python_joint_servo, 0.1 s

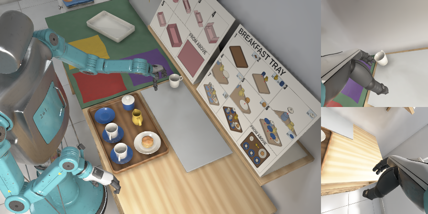R joints 12 18 -13 133 7 -100 24, 415 -219 173, 0 0 -100, 100 -6 0, 66, tips 15 6 124, 22 87 126, 4 87 126. L joints 24 28 -9 96 -7 -94 80, 511 430 120, 18 -1 -98, -29 -95 -4, 84, tips 16 2 125, 21 -97 126, 4 -96 126. Torso joints 361. Base. Camera 746 -767 1392, -12 62 -77, 98 18 -1
right.servo_j([0.204, 0.319, -0.229, 2.329, 0.119, -1.748, 0.425])
right.gripper.move(0.066)
right.move_thumb(0.015, 0.006, 0.124)
right.move_index(0.022, 0.087, 0.126)
right.move_middle(0.004, 0.087, 0.126)
left.servo_j([0.411, 0.492, -0.164, 1.680, -0.116, -1.638, 1.395])
left.gripper.move(0.084)
left.move_thumb(0.016, 0.002, 0.125)
left.move_index(0.021, -0.097, 0.126)
left.move_middle(0.004, -0.096, 0.126)
torso.move(0.361)
base.move(0.000, 0.000, 0.000)

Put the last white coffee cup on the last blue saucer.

right.servo_j([0.204, 0.319, -0.229, 2.330, 0.119, -1.749, 0.425])
right.move_thumb(0.015, 0.007, 0.124)
right.move_index(0.022, 0.088, 0.125)
left.servo_j([0.499, 0.483, -0.137, 1.500, -0.138, -1.570, 1.425])
left.move_thumb(0.015, 0.002, 0.125)
